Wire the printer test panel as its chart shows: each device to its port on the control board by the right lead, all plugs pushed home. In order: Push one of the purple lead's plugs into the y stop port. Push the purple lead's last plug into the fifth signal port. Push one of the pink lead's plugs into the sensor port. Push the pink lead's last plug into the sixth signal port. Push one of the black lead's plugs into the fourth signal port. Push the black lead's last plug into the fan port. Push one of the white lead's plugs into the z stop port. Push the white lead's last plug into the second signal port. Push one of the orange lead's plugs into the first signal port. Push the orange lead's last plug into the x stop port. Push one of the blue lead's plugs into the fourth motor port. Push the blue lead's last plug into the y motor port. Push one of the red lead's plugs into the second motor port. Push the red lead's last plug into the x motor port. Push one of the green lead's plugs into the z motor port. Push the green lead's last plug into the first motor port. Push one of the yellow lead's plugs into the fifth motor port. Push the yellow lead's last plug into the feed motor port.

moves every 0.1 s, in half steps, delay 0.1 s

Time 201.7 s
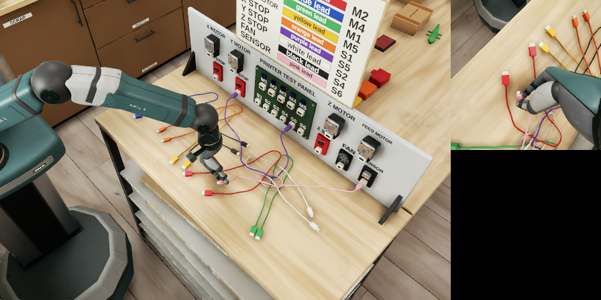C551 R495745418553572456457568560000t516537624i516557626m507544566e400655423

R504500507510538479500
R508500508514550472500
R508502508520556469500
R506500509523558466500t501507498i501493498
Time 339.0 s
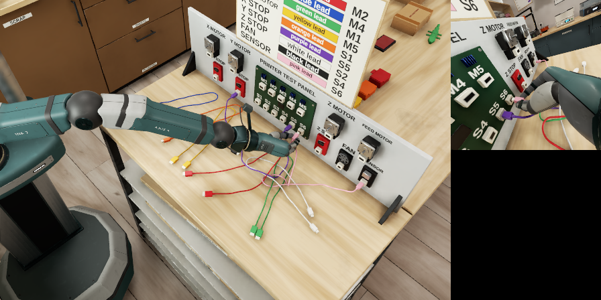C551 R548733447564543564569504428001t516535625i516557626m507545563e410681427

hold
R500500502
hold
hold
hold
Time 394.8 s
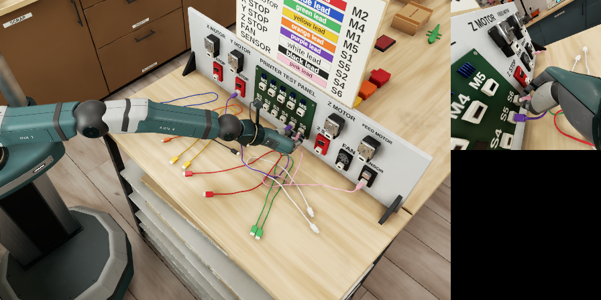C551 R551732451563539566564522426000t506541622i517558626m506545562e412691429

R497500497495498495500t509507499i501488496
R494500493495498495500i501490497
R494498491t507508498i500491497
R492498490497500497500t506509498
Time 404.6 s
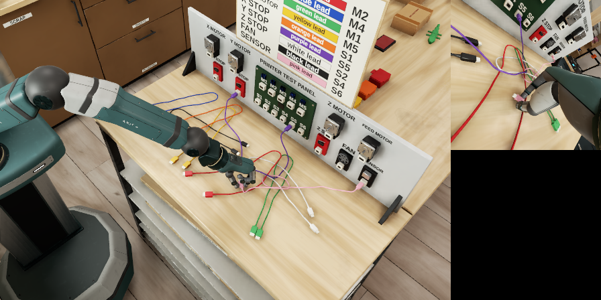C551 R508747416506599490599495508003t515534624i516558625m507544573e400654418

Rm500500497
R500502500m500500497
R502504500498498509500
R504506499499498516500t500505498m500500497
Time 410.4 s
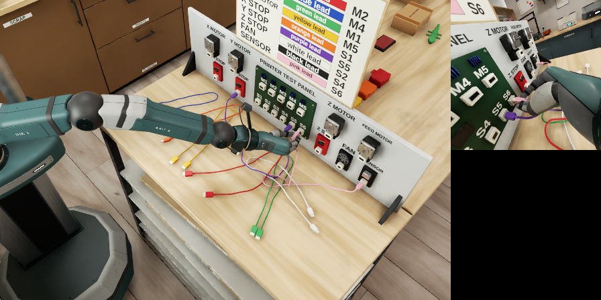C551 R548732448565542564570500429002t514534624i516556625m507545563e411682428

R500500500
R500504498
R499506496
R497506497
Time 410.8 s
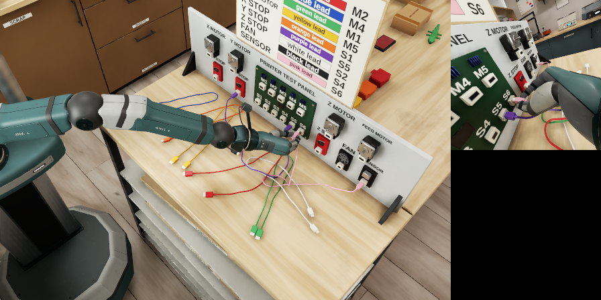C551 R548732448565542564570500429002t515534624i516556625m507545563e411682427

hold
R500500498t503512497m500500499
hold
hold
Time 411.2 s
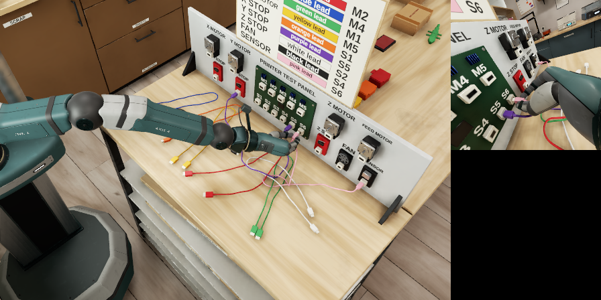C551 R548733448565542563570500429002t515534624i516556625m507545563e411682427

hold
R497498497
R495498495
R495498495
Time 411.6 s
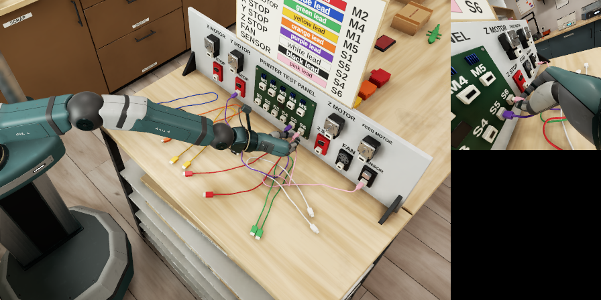C551 R548733448565542563570500429002t517534624i516556625m507545563e411682427

R497498495500500500500
hold
hold
Rt500512496
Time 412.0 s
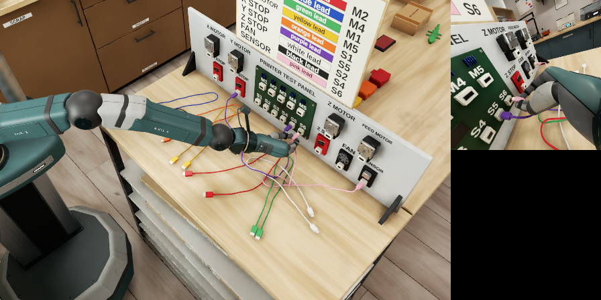C551 R547733446565542563570500428002t517534624i516556625m507545563e410681427

hold
hold
R500502502503500503500
R501506506505502505500
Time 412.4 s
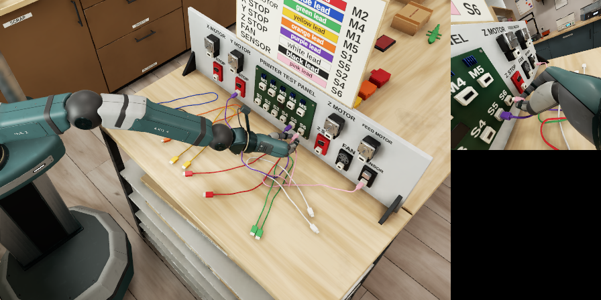C551 R547733446565542563570500428002t516534624i516556625m507545563e410681427

R502504508505502505500
R503502503505502503500
R502500502502500502500
R502500502
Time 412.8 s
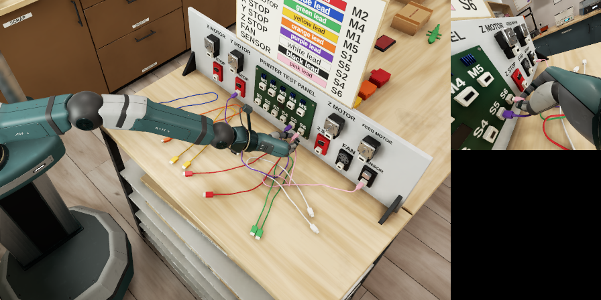C551 R548733448564542564569504428002t516534624i516556625m507545563e411682427

hold
R502500502
hold
hold
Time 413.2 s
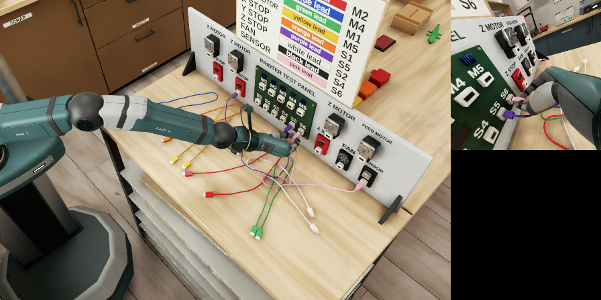C551 R548734448564542564569505428002t516534624i516556625m507545563e411683427

hold
Ri502488496
R502498502t500513496
R503496503502500502500
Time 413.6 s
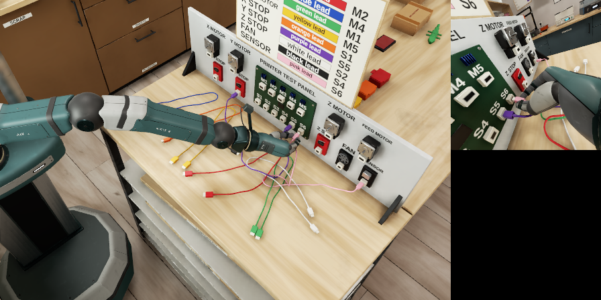C551 R548734448564542564569505428002t516535624i516556625m507545563e411683427

R503496503t501513496i502487495
R503496503502500502500
R503498503
hold
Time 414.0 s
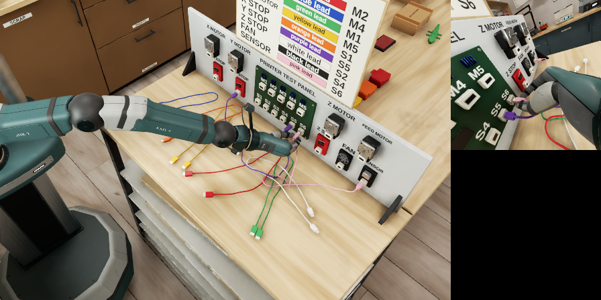C551 R549733448564542564569506427001t515535624i516557625m507545563e411684428

hold
hold
R503498503502500502500t503513496i502486495
R503496503505502505500
R503496503505502505500
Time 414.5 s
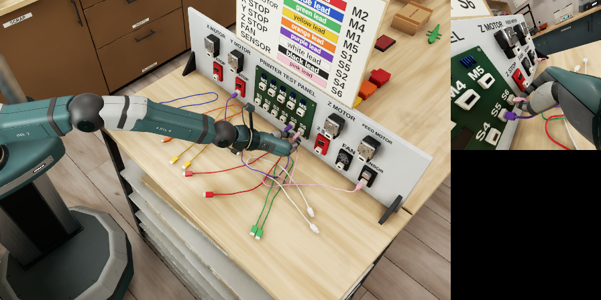C551 R549733448564542564568508427001t514535624i516557625m507545563e411684428

R503496503505502505500
hold
R503498505502500502500
R503498505502500502500
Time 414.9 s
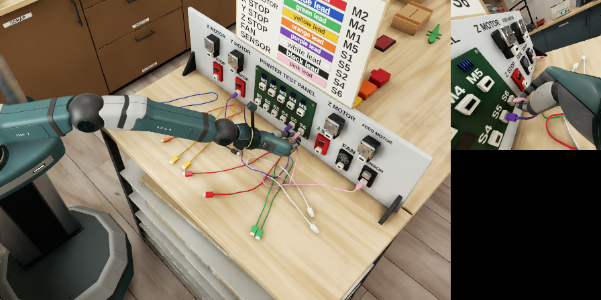C551 R549733448563542565567512427001t514535624i516557626m507545563e411684428

Rt505513496
R503498505
hold
hold
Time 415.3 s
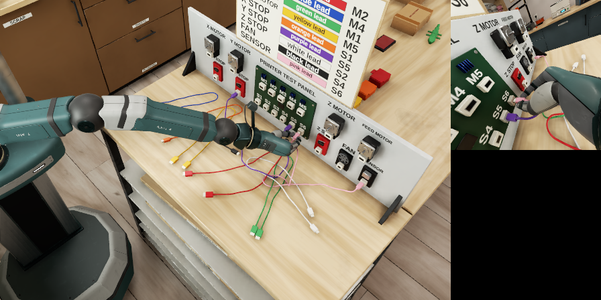C551 R549733448563542565566514427001t514535624i516557626m507545563e411684428

R503498503
R500498502500500498500
R500498500
R500498498498500498500i502487495
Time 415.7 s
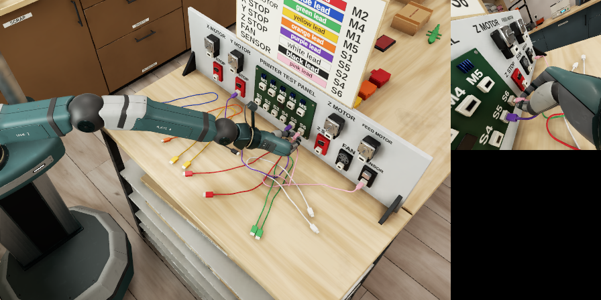C551 R549732448563542565566513427001t514535624i516557626m507545563e411684428

hold
R500498500500500498500
hold
hold
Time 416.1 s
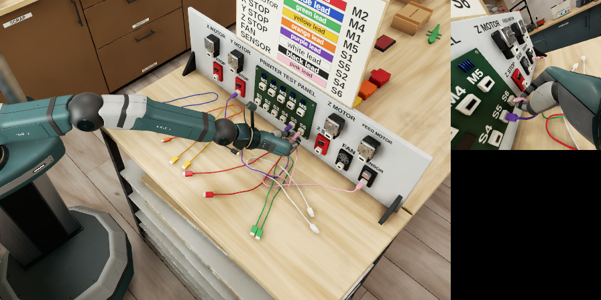C551 R549732448564542565567512427001t515535624i516556625m507545563e411683428

hold
R500500502t505519493i504481492m500500501
R501500504500500502500t506524490i505476489
R503498505502500502500t505525490i503475488
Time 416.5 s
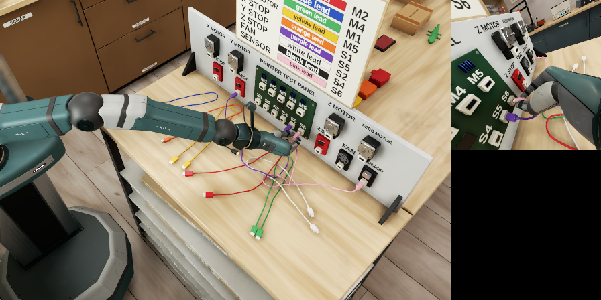C551 R549732448564542565567512427001t516535624i518556626m507545563e411683428

R504498507502500502500i499474486
R504500507502500502500t506524490i503474487m500500499
R504500509502500502500
R505500511502500502500t504525490i504475488
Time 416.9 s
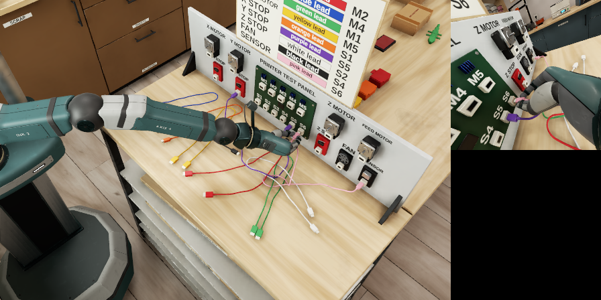C551 R549732448563542565566514426000t515536624i517556625m507545563e411684428

R505500513
R505502513502500502500
R505502515
R506502517
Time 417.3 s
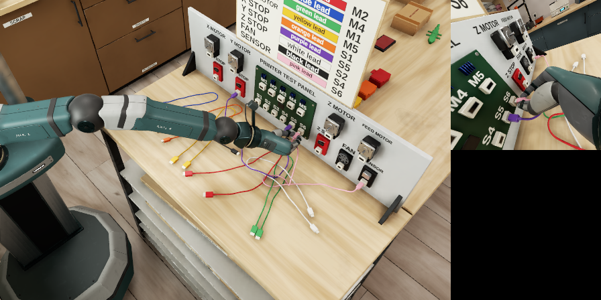C551 R549732448563542565566515426000t512537624i516557625m507545562e411685428

R506504517500498502500
hold
hold
hold
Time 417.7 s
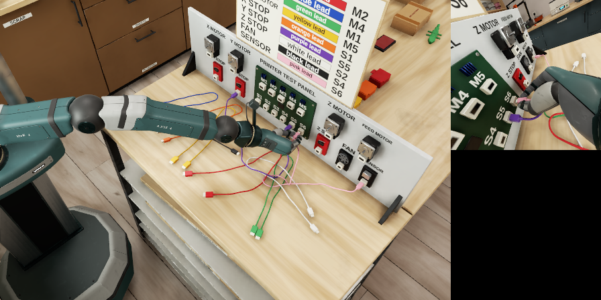C551 R549732449563542566566517426000t511537623i516557625m507545562e411685428

R503506512t506520492i504477490
R500506508500500498500t507517494i504480492
R500506502t506515495i503482493
R500502498498500498500t506513496i500483493
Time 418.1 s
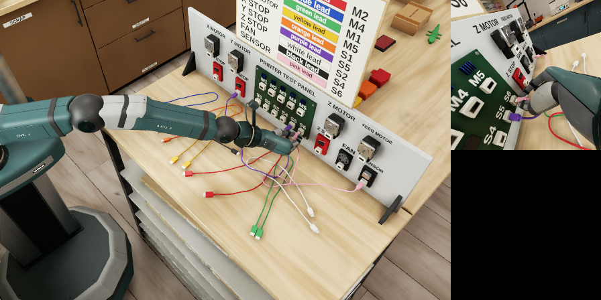C551 R549732449563541566566516426000t512538623i522557626m507545562e411685428

R497502497t505511497i496485494
R497504495498500498500
R498502492t505512496
R498502492i500486495
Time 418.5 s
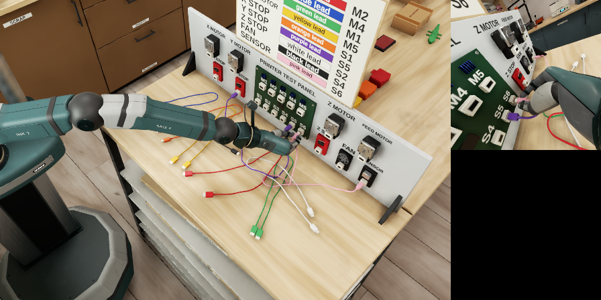C551 R549732449563542565566515426000t511536624i518557626m507545562e411683428

Rt505512497
Ri501486495
hold
hold
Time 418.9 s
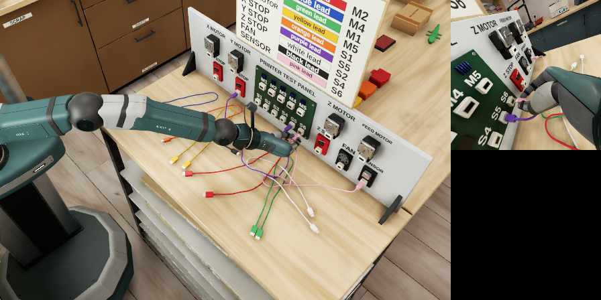C551 R548732447564542565566514426000t511536624i516557626m507545562e411683427

R500500502
hold
hold
hold
R498498502505502495500
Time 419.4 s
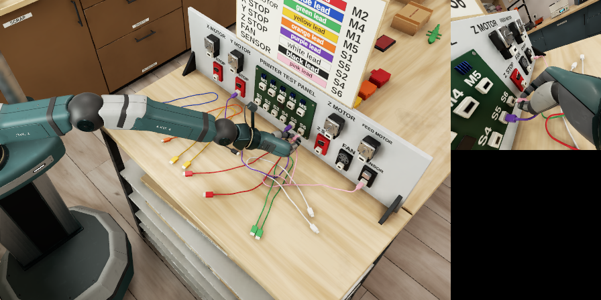C551 R549733447564542565566514426001t511536624i516557626m507545562e411683427

R497498503510504490500
R497498503512504489500
R497500503512504489500
hold
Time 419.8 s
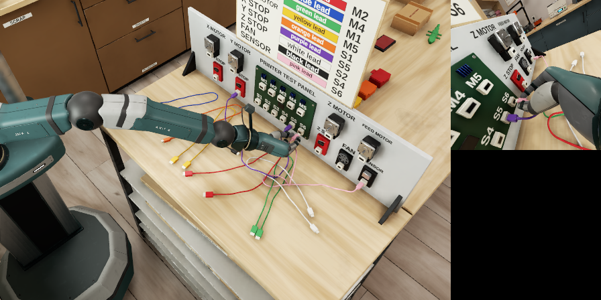C551 R548732448567535566565515426001t511536624i516557626m507545562e411682428

hold
hold
R502500502
hold
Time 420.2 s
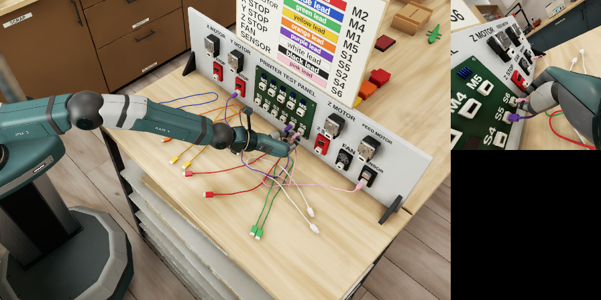C551 R548732448568531566565516426001t511536624i516557626m507545562e411682428

R503502503
R503500503
R505500503
R505500503
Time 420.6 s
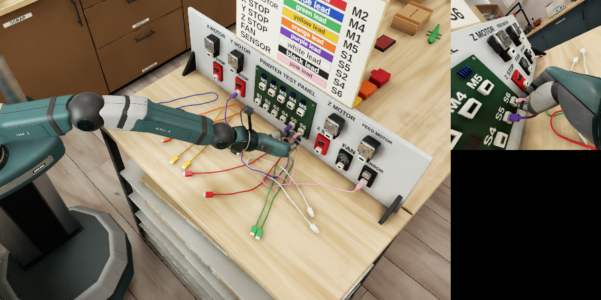C551 R549732449568531566565516426000t511536624i516557626m507545562e411683428

R505500503
hold
R503500505
hold
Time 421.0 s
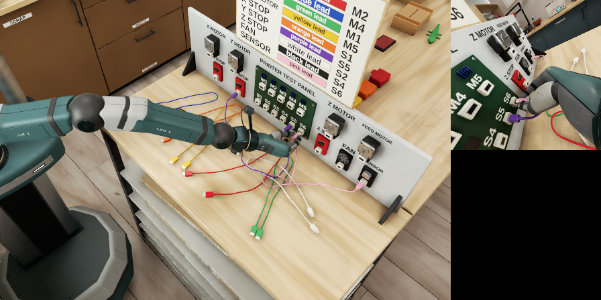C551 R549732449568531566565516426000t511535624i516557626m507545562e411684428

R503500503500500500500
hold
hold
R503500503500500498500
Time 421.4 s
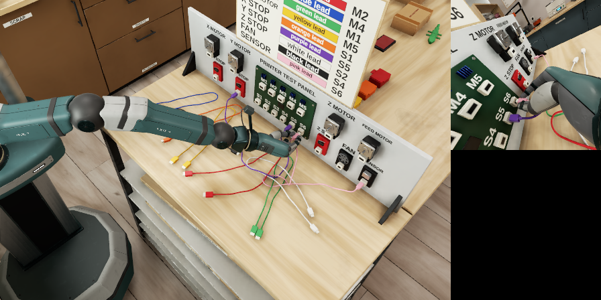C551 R549732449568531566565516426000t511535624i516557626m507545562e411684428

R500500502497498497500t505514496i503485495
R498500500
R498500500498500498500
hold
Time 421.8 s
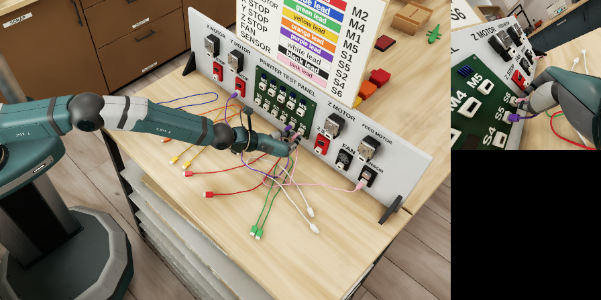C551 R549732449568531566566514426000t512536624i517557626m507545562e411684428

R501498504
R501498506500500500500
R503500505
R503500505
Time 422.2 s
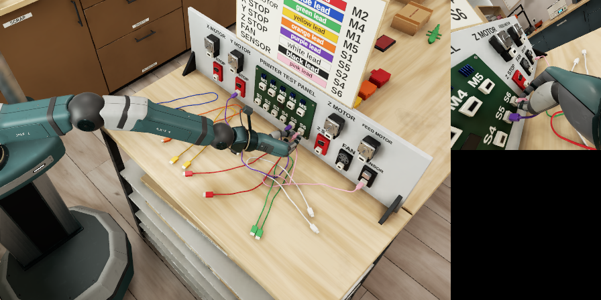C551 R549732449568531566566513426000t512536624i518557626m507545562e411684428

R503500505502500502500
hold
hold
hold
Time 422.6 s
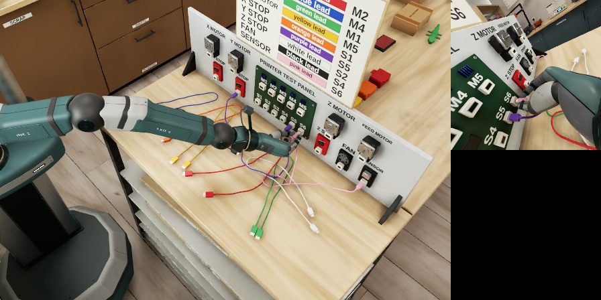C551 R549732449568531566565515426000t512536624i518556626m507545562e411684428

R503500505t505518494i502482493
R504500507i502481492
R504500507502500502500
R506500509t505518494
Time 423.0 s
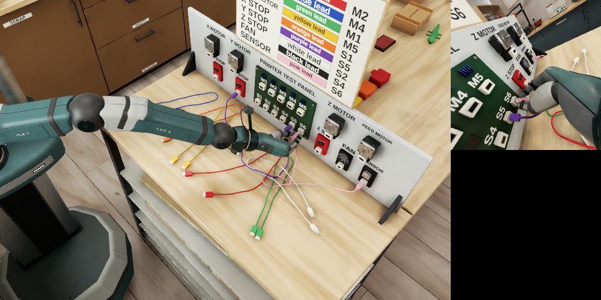C551 R549732449568531566565515426000t512536624i519556626m507545562e411684428

R506500509502500502500
hold
hold
hold
